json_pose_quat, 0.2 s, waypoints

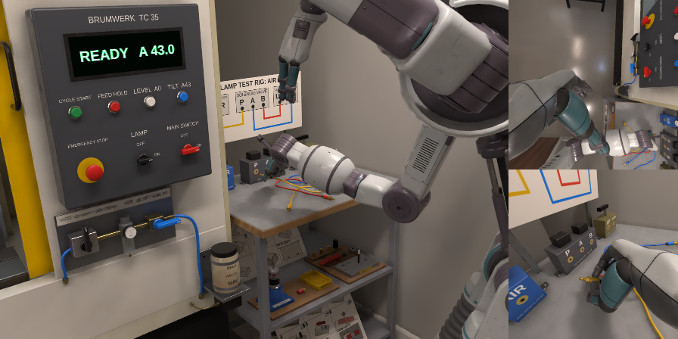R 727 -557 53, 60 -11 -79, -18 -98 0, 0, tips 24 42 133, 27 69 134, 9 56 78. L 427 -56 517, 24 -70 -68, -12 -71 69, 119, tips 21 14 152, 30 -130 154, 6 -130 154. Base. Camera 25 1103 645, 40 -87 -29, -91 -40 -5
{"right": {"position": [0.727, -0.557, 0.053], "rotation": [0.029, 0.943, -0.087, 0.320], "gripper": 0.000, "thumb": [0.024, 0.042, 0.133], "index": [0.027, 0.069, 0.134], "middle": [0.009, 0.056, 0.078]}, "left": {"position": [0.427, -0.056, 0.517], "rotation": [0.379, 0.915, -0.009, 0.135], "gripper": 0.119, "thumb": [0.021, 0.014, 0.152], "index": [0.030, -0.130, 0.154], "middle": [0.006, -0.130, 0.154]}, "base": [0.000, 0.000, 0.000]}

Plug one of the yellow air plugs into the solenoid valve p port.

{"right": {"position": [0.741, -0.580, 0.048], "rotation": [0.063, 0.932, -0.171, 0.313], "thumb": [0.028, 0.062, 0.122], "index": [0.031, 0.052, 0.124]}, "left": {"position": [0.427, -0.057, 0.517], "rotation": [0.379, 0.915, -0.009, 0.134], "thumb": [0.021, 0.013, 0.152]}}
